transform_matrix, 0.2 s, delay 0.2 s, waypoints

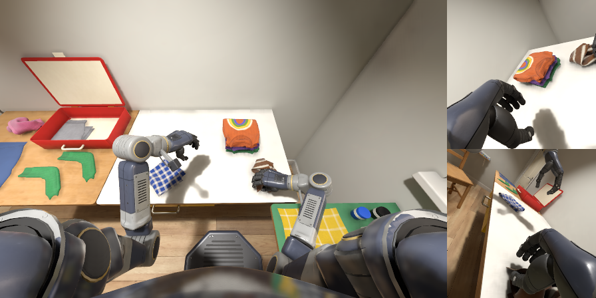R 352 -158 790, 13 35 -93, 32 87 37, 28, tips 15 25 124, 21 68 125, 4 68 125, -12 69 121, -27 71 110. L 438 131 941, 15 -10 -98, -80 57 -18, 42, tips 15 -18 124, 21 -75 125, 4 -75 126, -12 -76 122, -28 -78 109. Base. Head 0 54. Camera 105 0 1430, 58 0 -81, 0 -100 0
right matrix: -0.940 0.317 0.127 0.352 0.342 0.872 0.350 -0.158 0.000 0.372 -0.928 0.790; gripper: 0.028; thumb: 0.015 0.025 0.124; index: 0.021 0.068 0.125; middle: 0.004 0.068 0.125; ring: -0.012 0.069 0.121; little: -0.027 0.071 0.110
left matrix: -0.576 -0.804 0.148 0.438 -0.818 0.567 -0.099 0.131 -0.004 -0.178 -0.984 0.941; gripper: 0.042; thumb: 0.015 -0.018 0.124; index: 0.021 -0.075 0.125; middle: 0.004 -0.075 0.126; ring: -0.012 -0.076 0.122; little: -0.028 -0.078 0.109
base: 0.000 0.000 0.000
head: 0.001 0.950

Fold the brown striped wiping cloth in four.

right matrix: -0.939 0.321 0.127 0.361 0.345 0.869 0.354 -0.157 0.003 0.376 -0.927 0.790; thumb: 0.015 0.026 0.125; index: 0.021 0.069 0.125
left middle: 0.004 -0.075 0.125; ring: -0.013 -0.075 0.122; little: -0.027 -0.078 0.109
head: 0.003 0.950
